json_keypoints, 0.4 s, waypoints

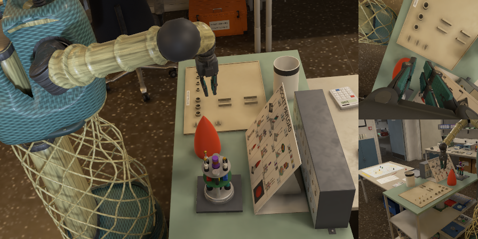R 597 -95 241, 0 -1 -100, 100 0 0, 21. Base. Camera 419 -1478 1349, 2 74 -67, 98 -14 -13
{"arm": {"points": [597.7, -93.7, 361.5, 577.0, -95.2, 241.5, 617.7, -95.0, 241.4]}, "base": [0.0, 0.0, 0.000]}

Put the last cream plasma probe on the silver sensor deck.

{"arm": {"points": [603.7, 55.3, 332.5, 584.0, 58.2, 212.4, 624.0, 51.4, 212.5]}, "base": [0.0, 0.3, 0.000]}
